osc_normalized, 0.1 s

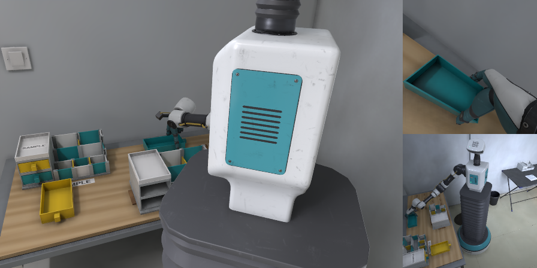R 422 -640 46, 1 0 -100, 65 -76 0, 93, tips 15 -7 125, 24 102 125, 6 99 125, -10 40 59, -21 40 54. Base. Camera -46 496 692, 25 -86 -44, -95 -30 3

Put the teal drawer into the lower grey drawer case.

[-0.010, -0.003, 0.071, 0.002, -0.002, -0.014, -0.62, 0.000, 0.000, 0.000, 0.000, 0.000, 0.000, 0.000, 0.000, 0.000, 0.000, 0.000, 0.000, 0.000, 0.000, 0.000, 0.000, 0.000, 0.000]
